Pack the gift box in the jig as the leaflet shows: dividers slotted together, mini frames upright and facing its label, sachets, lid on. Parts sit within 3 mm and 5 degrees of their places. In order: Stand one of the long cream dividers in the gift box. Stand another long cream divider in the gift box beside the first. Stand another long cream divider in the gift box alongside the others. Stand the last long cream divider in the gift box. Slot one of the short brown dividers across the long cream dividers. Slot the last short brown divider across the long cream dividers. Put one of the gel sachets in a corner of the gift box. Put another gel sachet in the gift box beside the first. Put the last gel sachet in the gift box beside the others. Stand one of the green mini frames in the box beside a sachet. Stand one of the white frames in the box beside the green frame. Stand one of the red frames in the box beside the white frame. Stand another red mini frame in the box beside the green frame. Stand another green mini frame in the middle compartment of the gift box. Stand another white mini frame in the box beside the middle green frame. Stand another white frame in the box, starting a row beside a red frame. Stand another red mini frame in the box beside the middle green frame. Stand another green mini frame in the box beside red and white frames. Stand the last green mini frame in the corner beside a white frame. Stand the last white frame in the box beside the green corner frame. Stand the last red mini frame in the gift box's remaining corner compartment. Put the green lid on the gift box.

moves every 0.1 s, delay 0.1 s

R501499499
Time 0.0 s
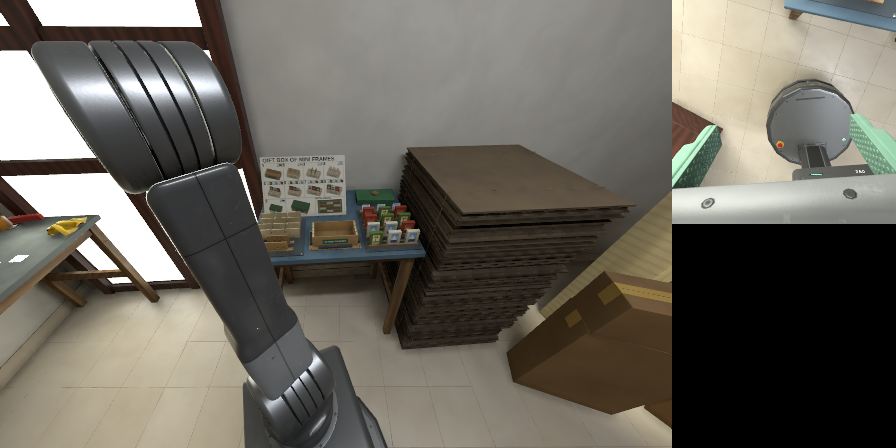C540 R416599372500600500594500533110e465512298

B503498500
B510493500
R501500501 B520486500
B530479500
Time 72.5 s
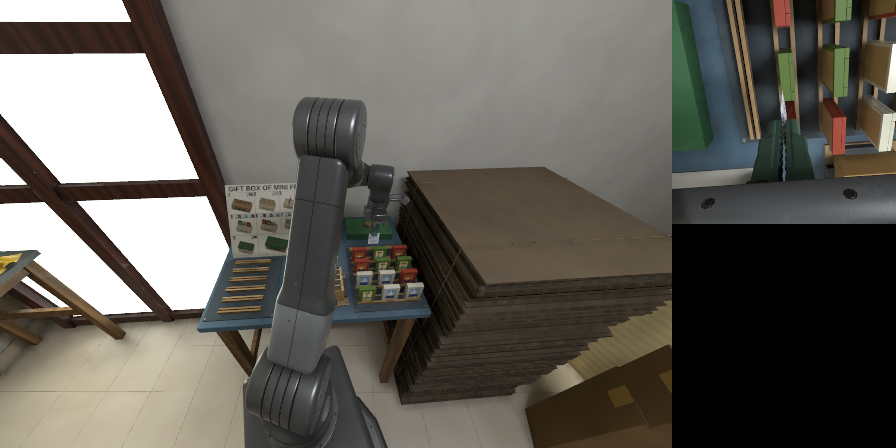C540 R533641400500600500506500400003e496526334

R453501472
R454502471
R454502471
R458501474
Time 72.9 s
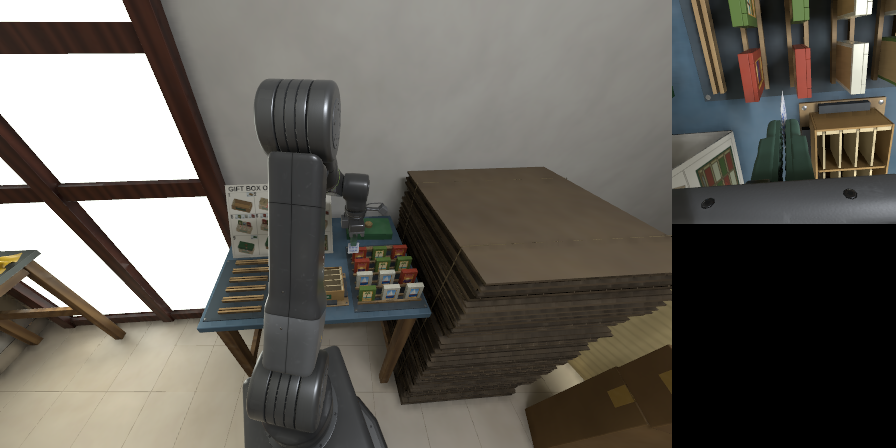C540 R513642389500600500506500400003e486520325

R464501478
R473501483
R483500489
R491500494
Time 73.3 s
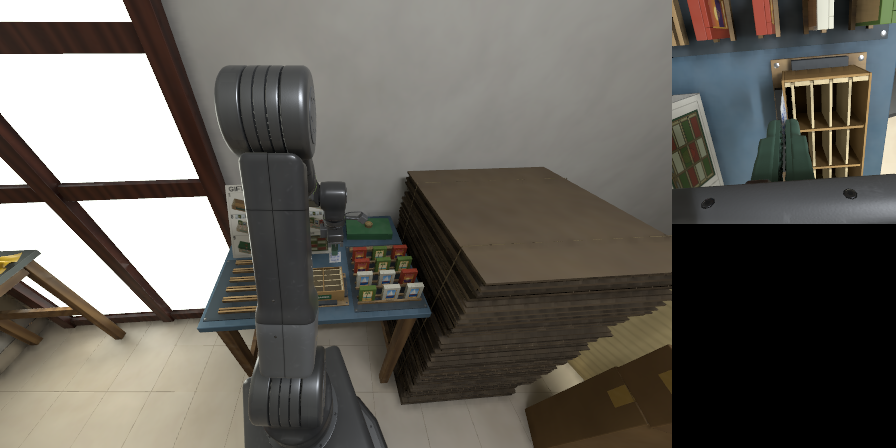C540 R499643381500600500506500400003e481517319

R496500497
hold
hold
hold
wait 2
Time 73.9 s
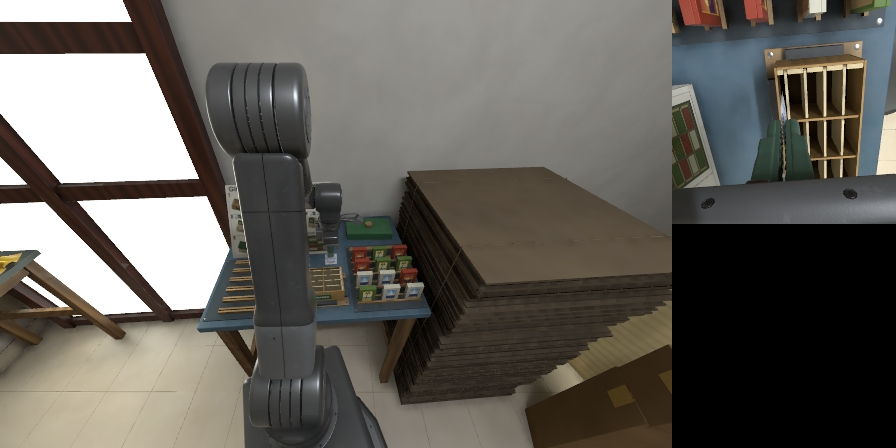C540 R497643380500600500506500400003e481517319

hold
R500500500
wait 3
R500508499
R501517499
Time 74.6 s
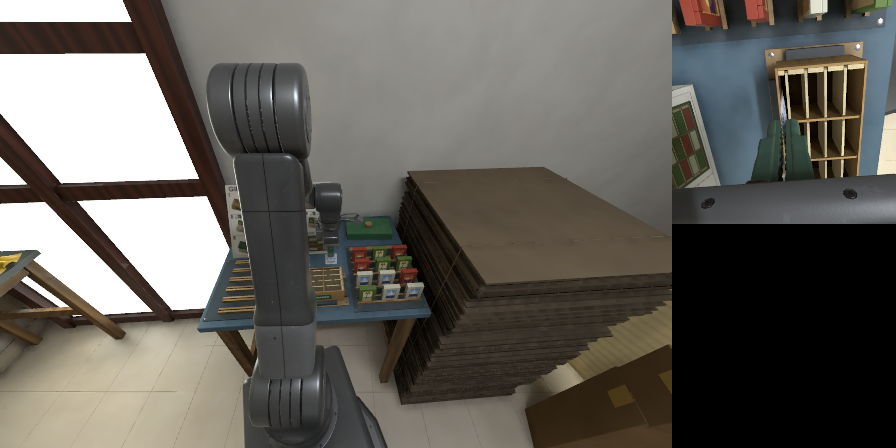C540 R497643380500600500506500400003e481517320

R500520500
R500520499501499500500
R500523499
R500525499
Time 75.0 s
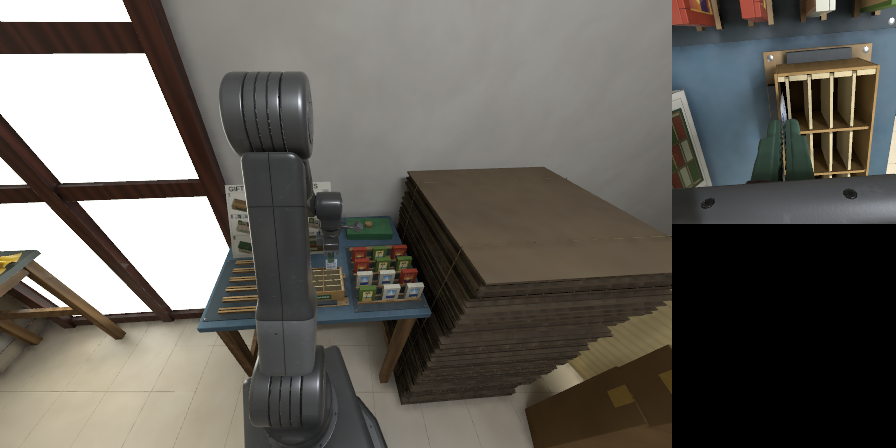C540 R498653380500600500507500400003e481521328

R499521499
R499513499
R500506499
hold
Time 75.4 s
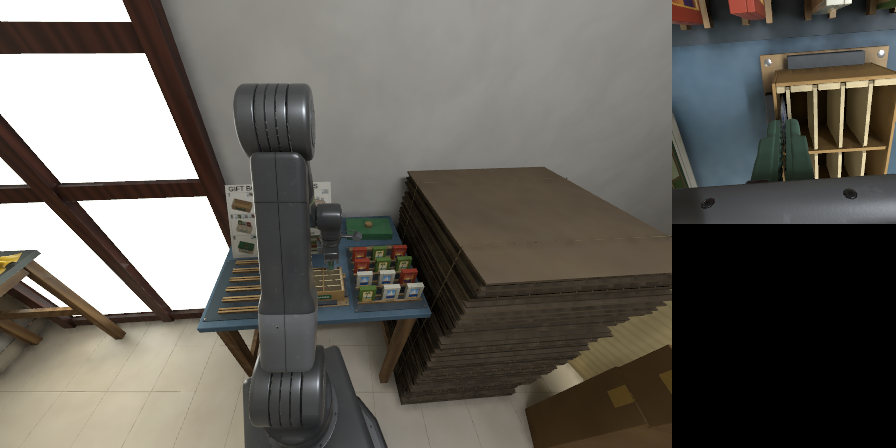C540 R498661380500600500507500400003e481524333

hold
hold
R500499499500500500526
hold
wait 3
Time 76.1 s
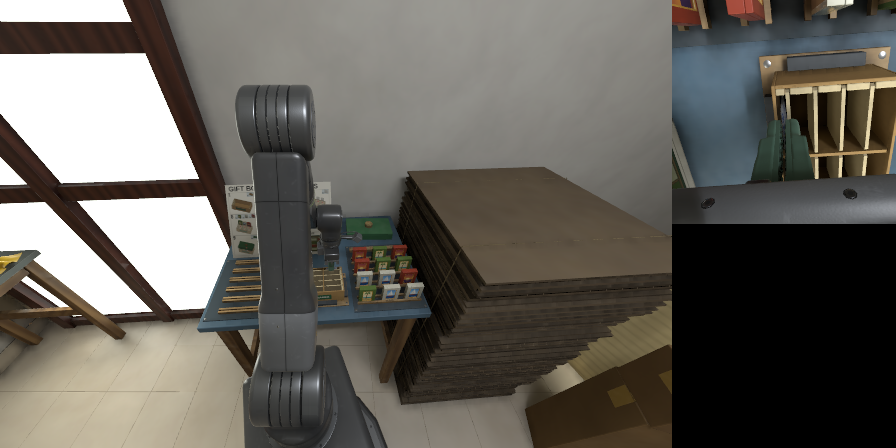C540 R498661380500600500507500400008e481524333

hold
hold
hold
R500494499
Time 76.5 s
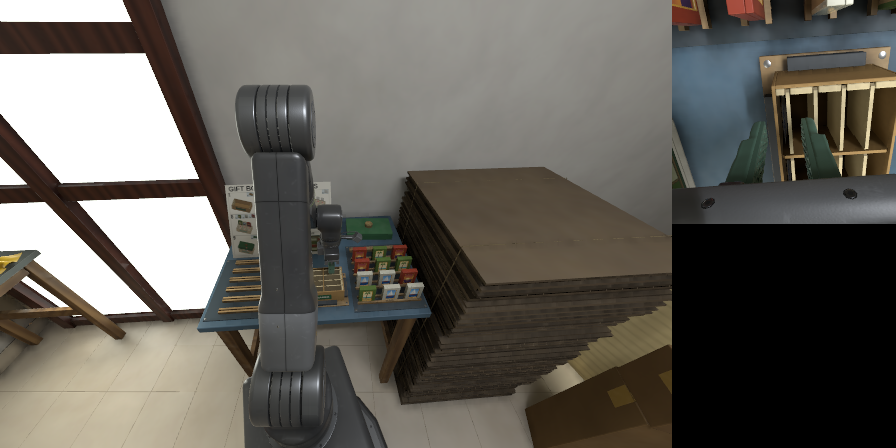C540 R498661380500600500507500400029e481524333

R502484497
R511477491
R524475481
R534480473500501500500
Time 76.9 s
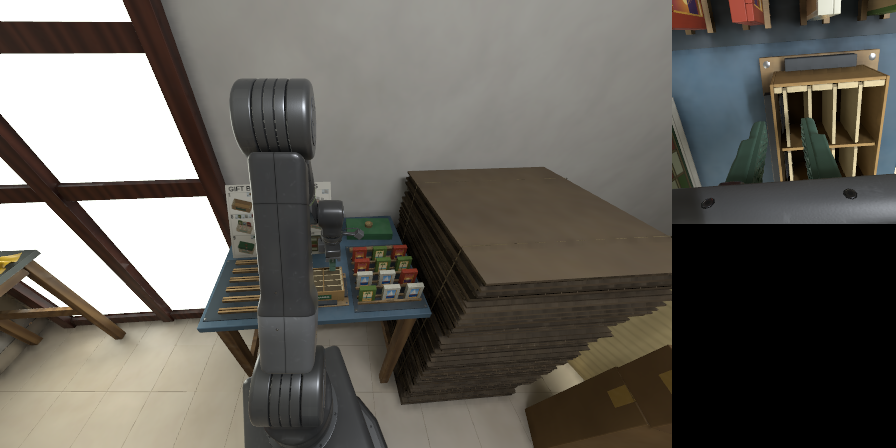C540 R501654377500600501507501400029e484519324

R540489469
R542498468
R542503468499500499500
R536509472
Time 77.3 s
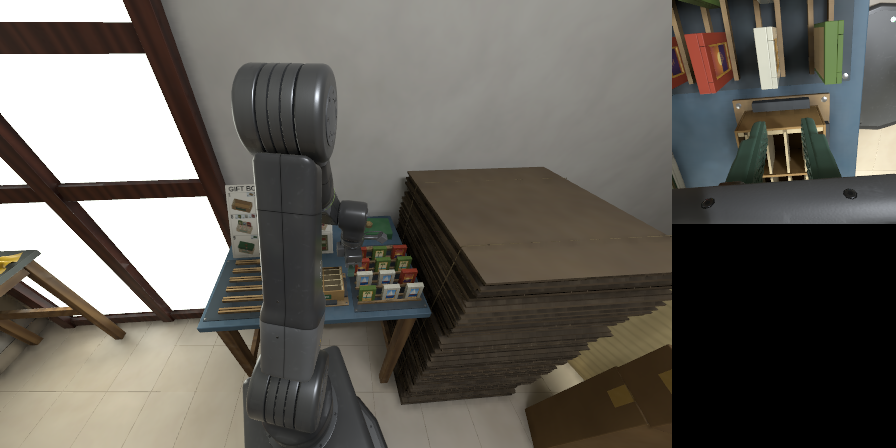C540 R518650364499600501506501400029e491516317

R526517479
R515520488
R506517495
R501510498
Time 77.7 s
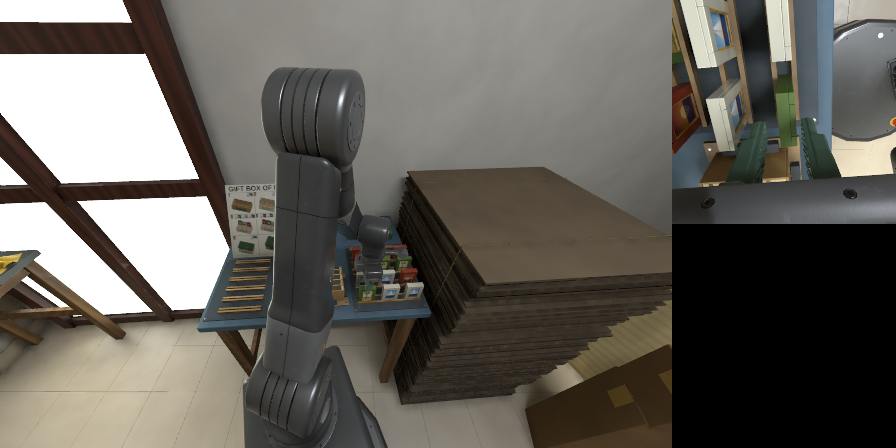C540 R528657357500600500506500400029e497519321

R499504499
hold
hold
hold
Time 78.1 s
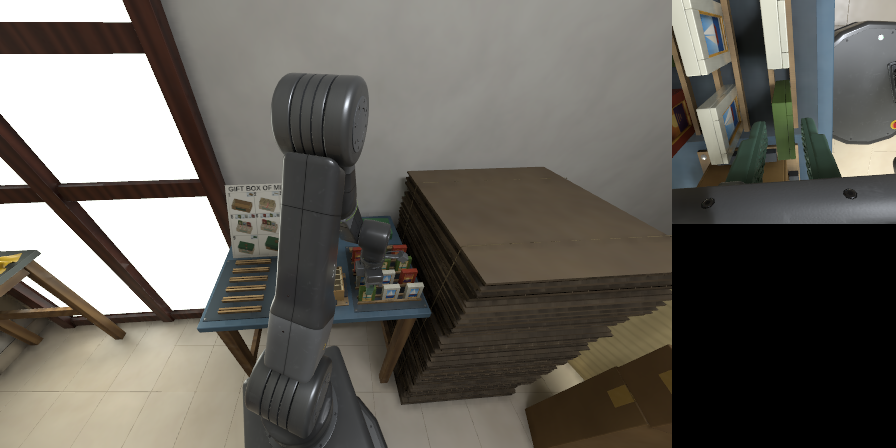C540 R528659357500600500506500400029e497520322

R500499499500500500481
hold
hold
R499500500
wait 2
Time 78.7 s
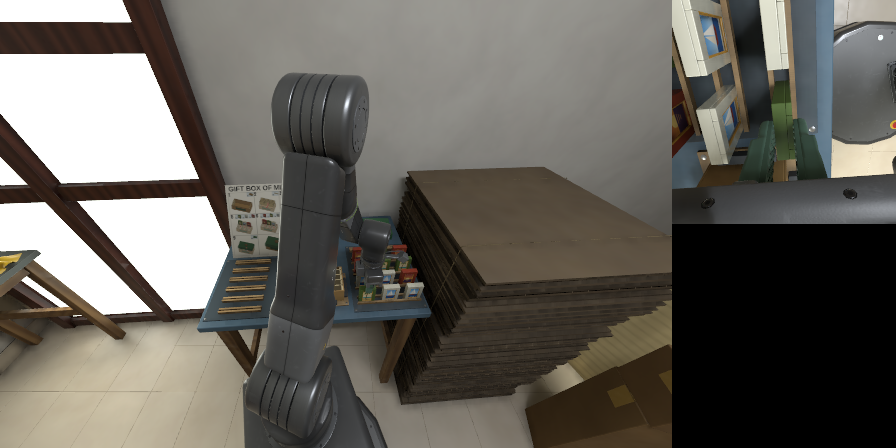C540 R528658357500600500506500400015e497520322

R499495499500500500493
R499485499
R499471500
R498458500
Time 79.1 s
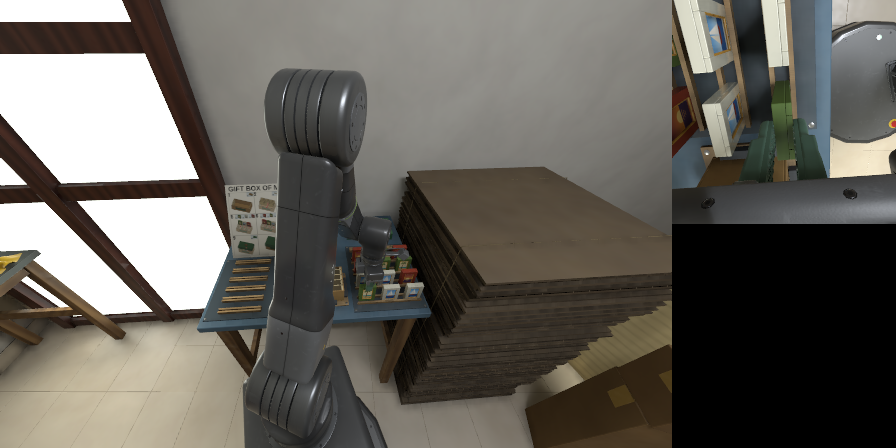C540 R528652357500600500506500400015e495517316

R491454501
R479457505
R465470509
R455486512
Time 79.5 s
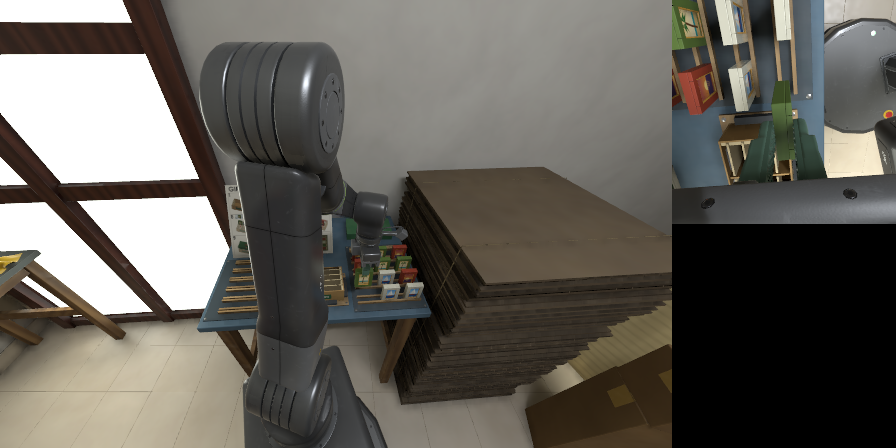C540 R520635359500600500506500400015e486512301

R450497513
R449502513
R449503513
R449504513
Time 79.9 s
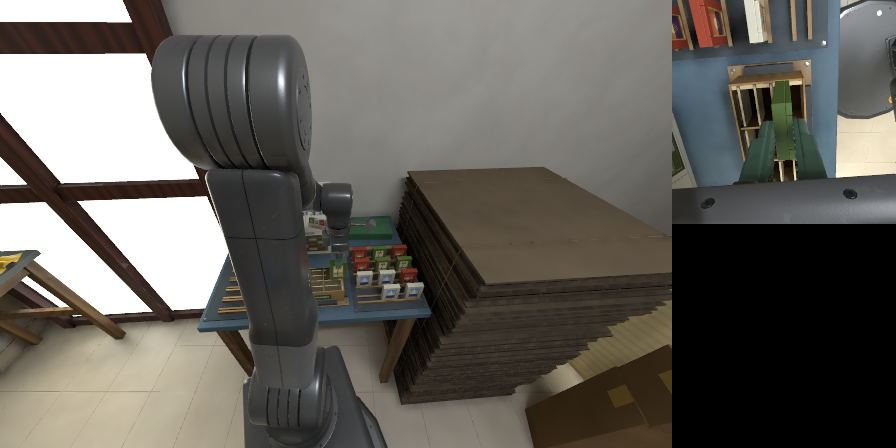C540 R498634365501600500506500400015e481512301

R449504513
R449503514
R454503513
R461503510
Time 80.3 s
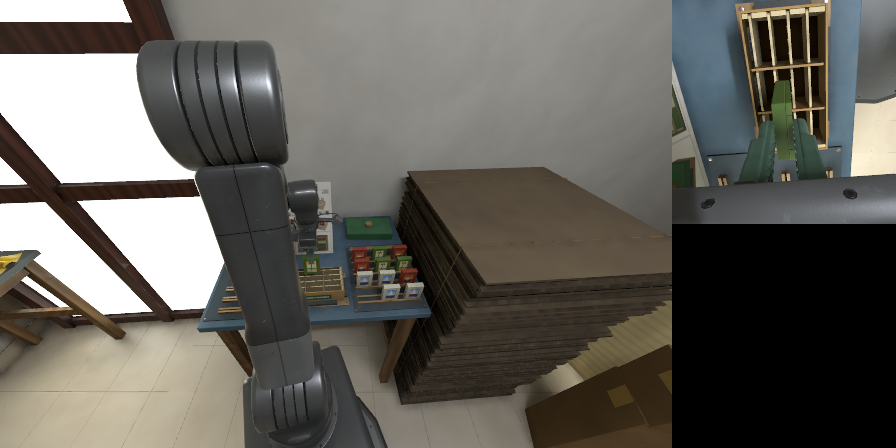C540 R477636371501600500506500400015e475513305

R471502507
R481502504
R489501503
hold
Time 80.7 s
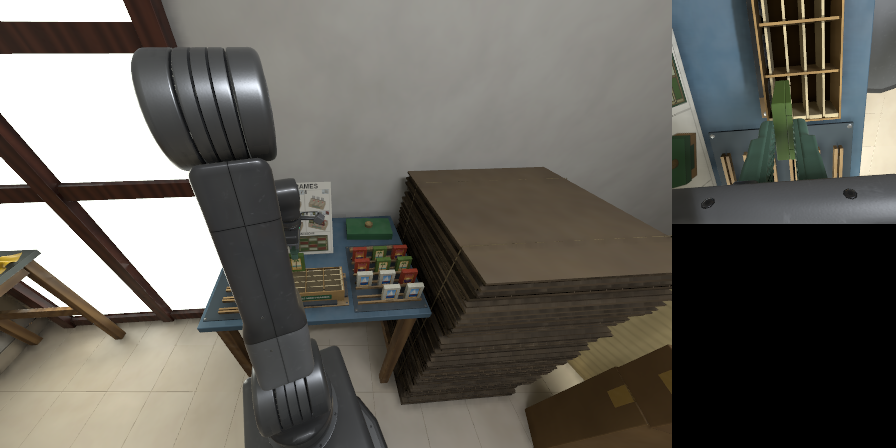C540 R468636374500600500506500400015e472513307

hold
hold
hold
hold
R501507500
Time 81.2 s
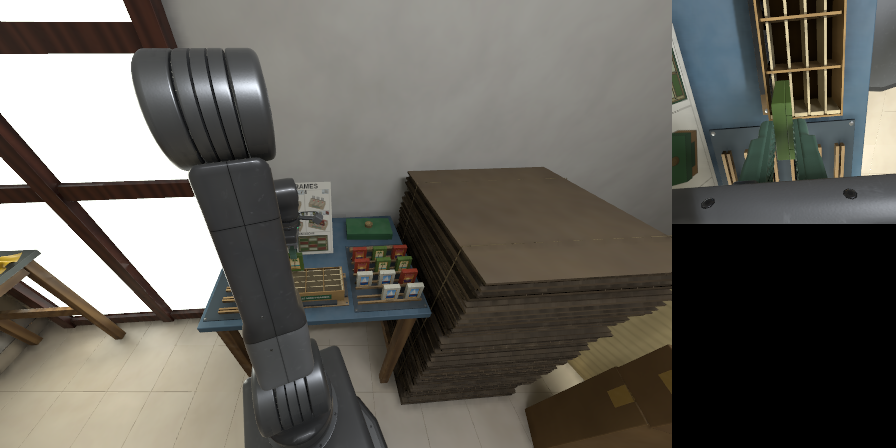C540 R468636374500600500506500400015e472514307

R501515500
R501518500
R500518500501499500500
R500521499
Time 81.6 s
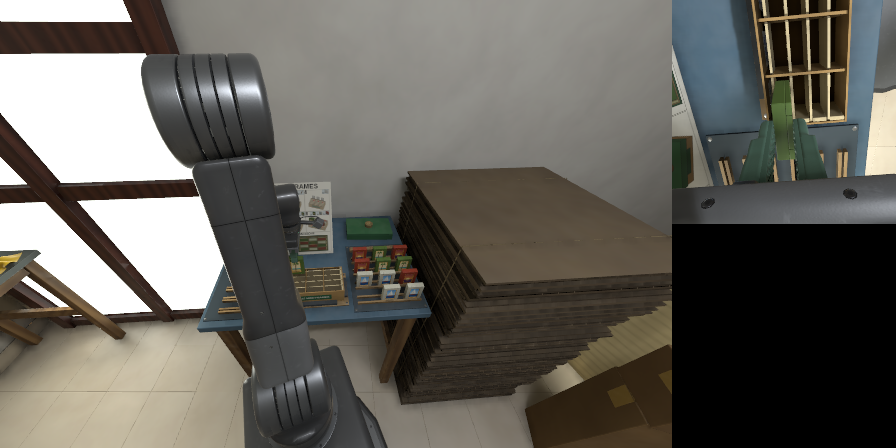C540 R468643374500600500506500400015e470515313

R500524499
R500525499
R500523499
R500516499
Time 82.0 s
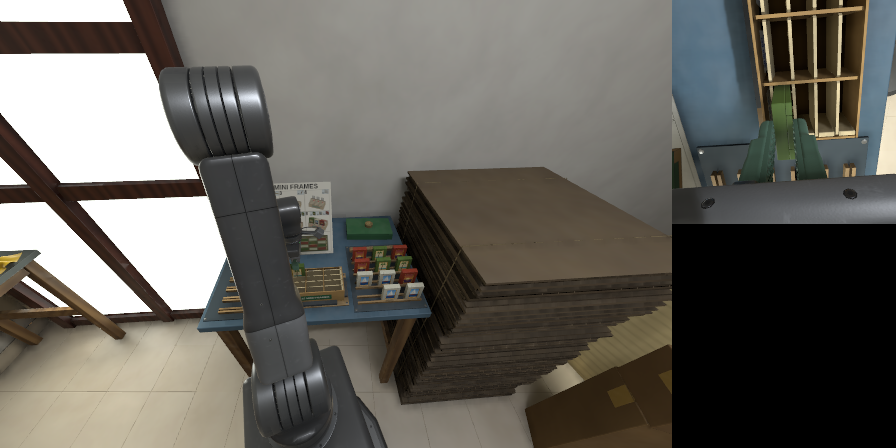C540 R468653374500600500507500400015e468519322

R500509499
R500504499
hold
hold
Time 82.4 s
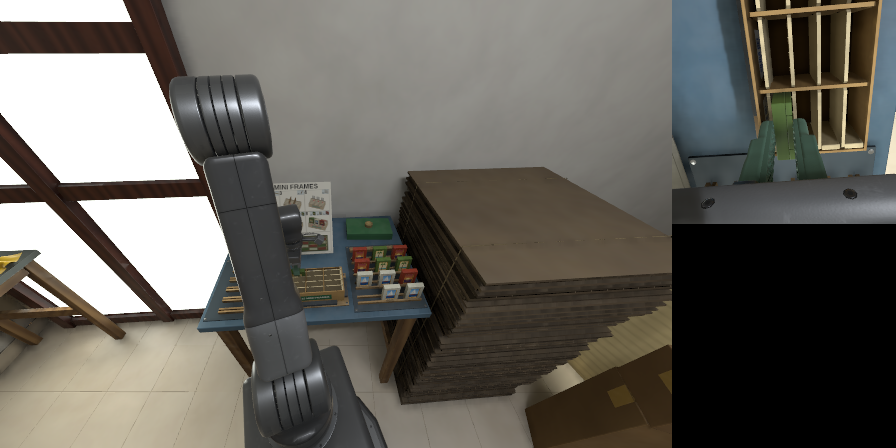C540 R468657374500600500507500400015e467520324

R501499500500500500514
hold
R500500499
hold
hold
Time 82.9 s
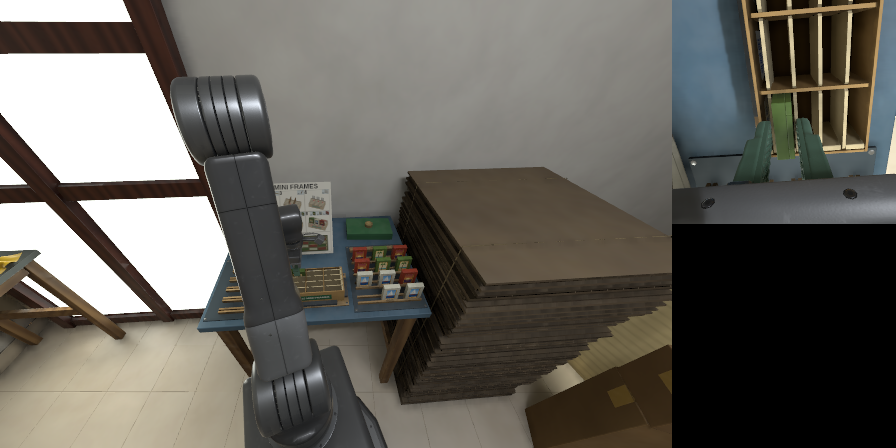C540 R468657374500600500507500400029e467520325

hold
R501498499
R504491499
R510483499
R524482499
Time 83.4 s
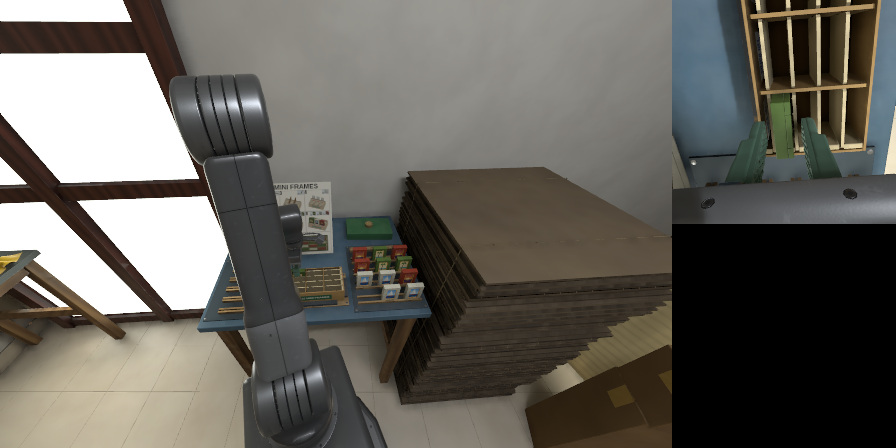C540 R469655374500600500507500400029e469519321

R539486499
R548492498500501500500
R550496498
R551499498
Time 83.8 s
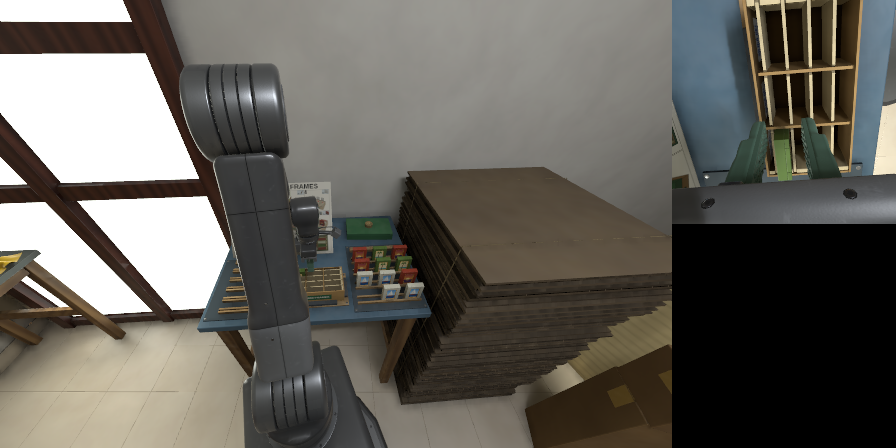C540 R486650373499600500506500400029e478517319

R551499498
R551499497
R551500498
R550503498
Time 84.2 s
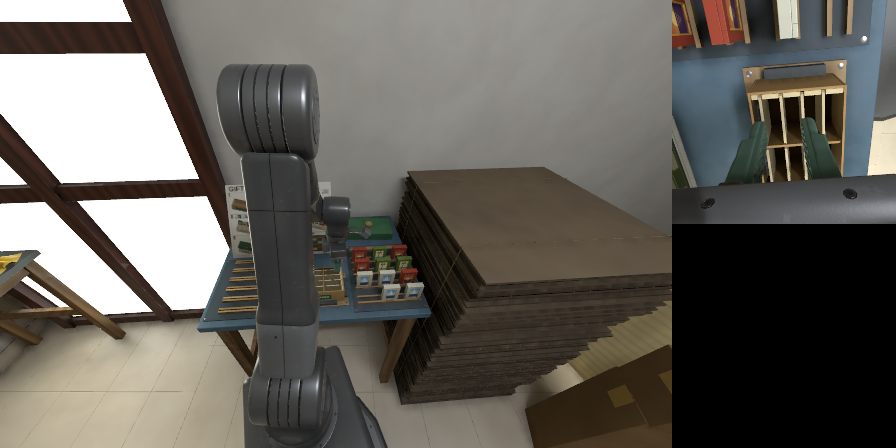C540 R508649372499600500506501400029e487518320

R547508498
R535514499
R522520499
R510518499
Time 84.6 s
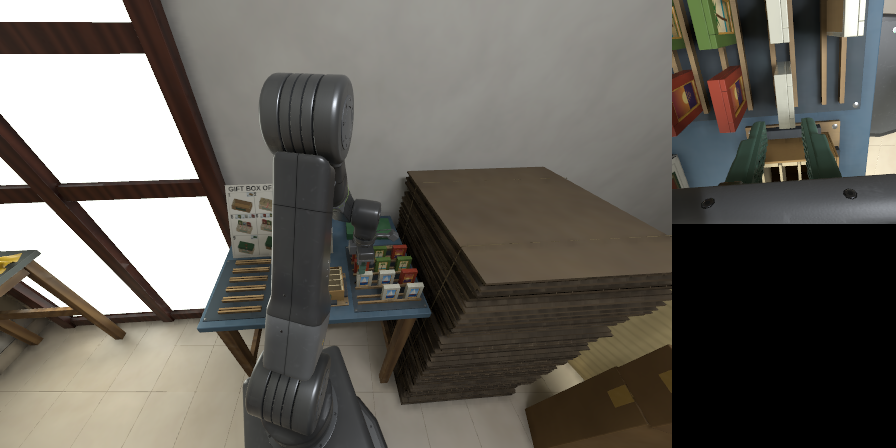C540 R525654372499600500506500400029e495521327

R503512499
R500506499
hold
hold
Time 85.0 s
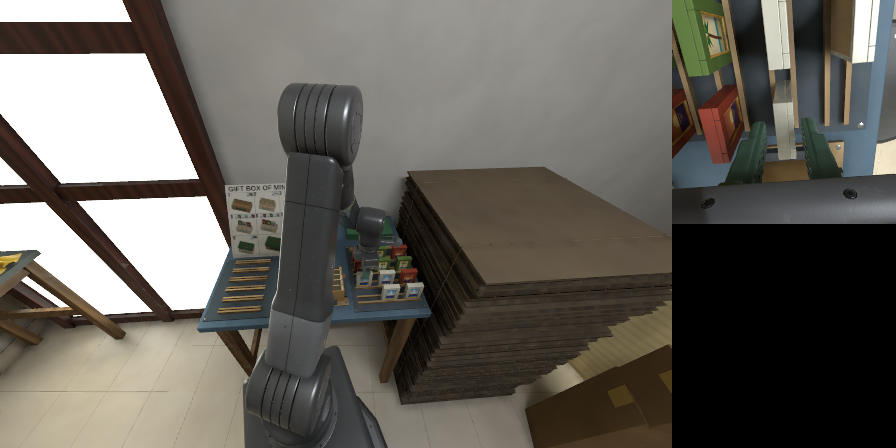C540 R527659372500600500506500400029e497523330

hold
R499499499500500500481
hold
hold
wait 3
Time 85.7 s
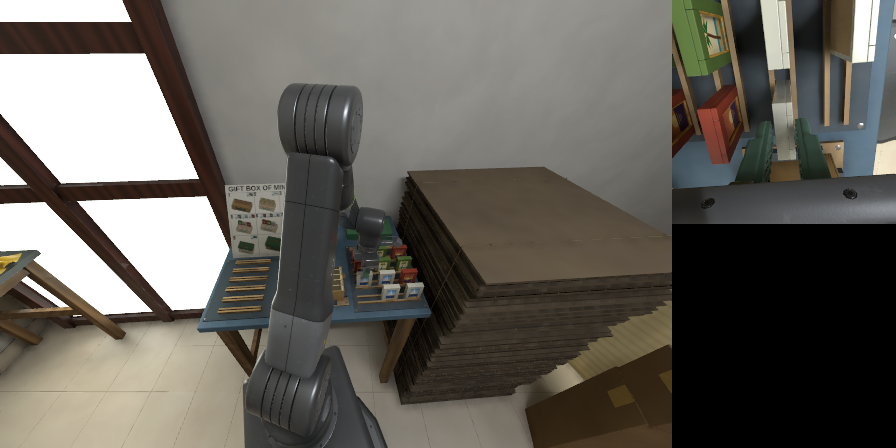C540 R527659372500600500506500400015e497523330

R499493499
R499483499500500500493
R499469499
R498455500
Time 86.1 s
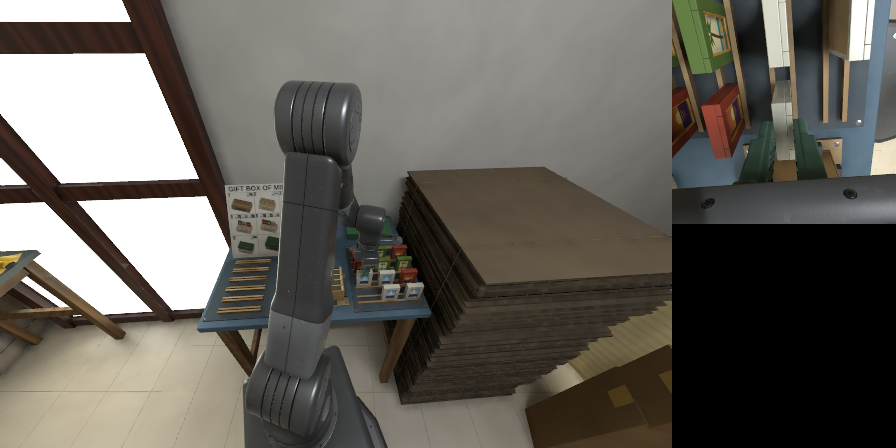C540 R527654371500600500506500400015e495520324

R488452500
R472460500
R458474501
R449490502
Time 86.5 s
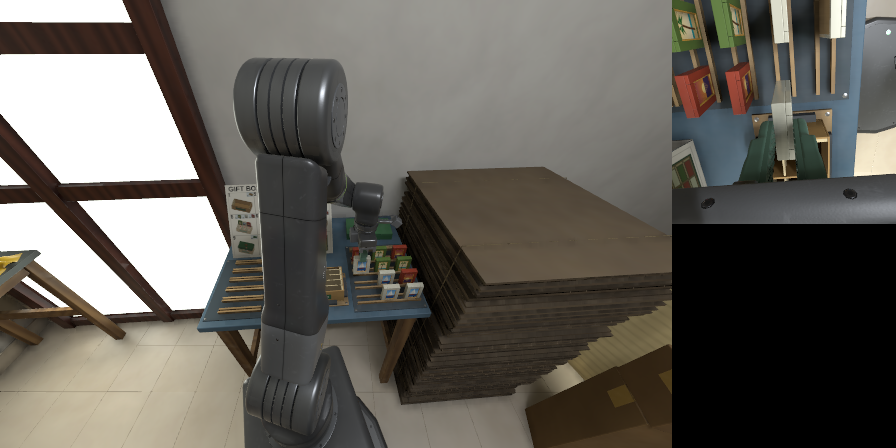C540 R519635372500600500506500400015e487514310

R445500503
R445504503
R449504503
R456504502
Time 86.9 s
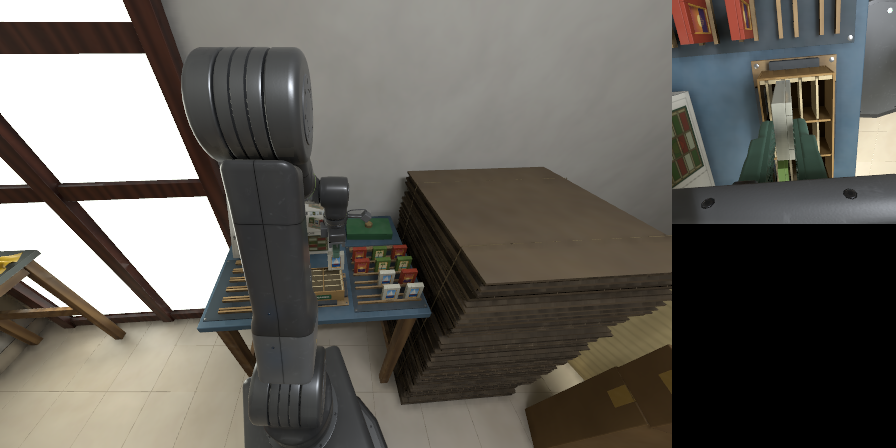C540 R496635374501600500506500400015e480513308

R467503501
R478502501
R488501500
hold
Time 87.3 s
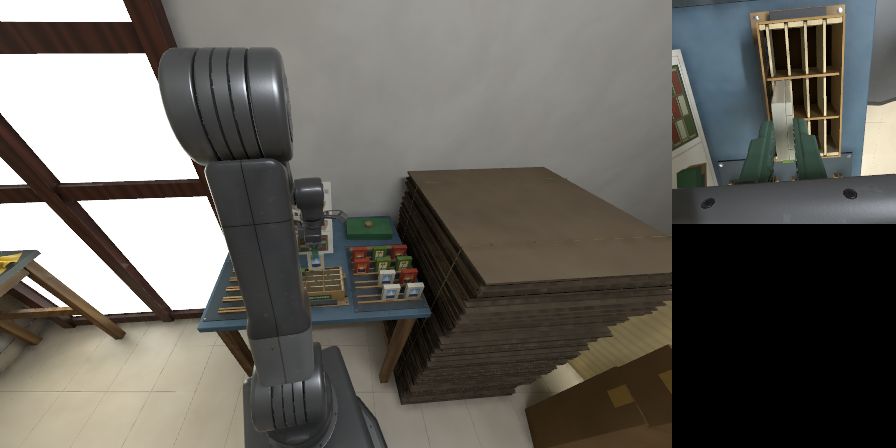C540 R484636375500600500506500400015e477513308

hold
R500500500
hold
hold
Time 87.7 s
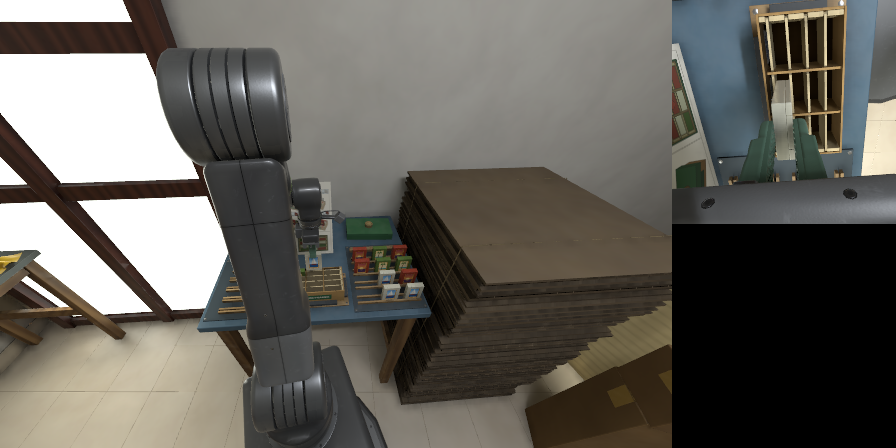C540 R483636375500600500506500400015e477514309

hold
R500507499501500500500
R500515499
R500518500501499500500
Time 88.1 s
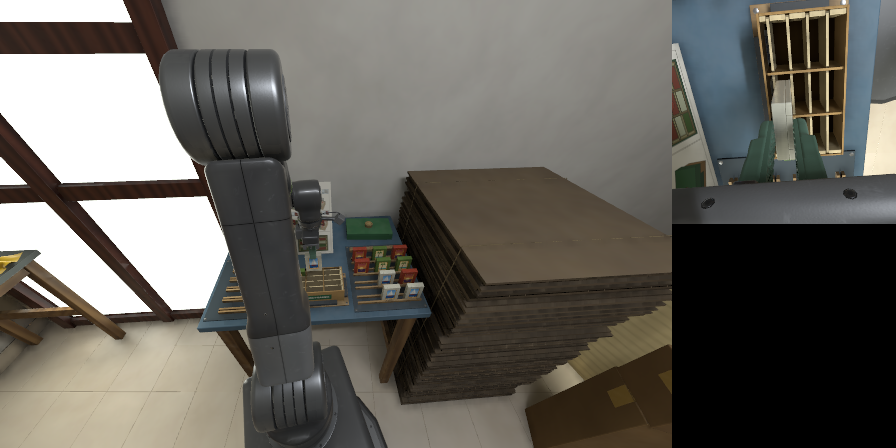C540 R483640375500600501506501400015e476514311

R500518500
R500521499
R500524499
R500524499
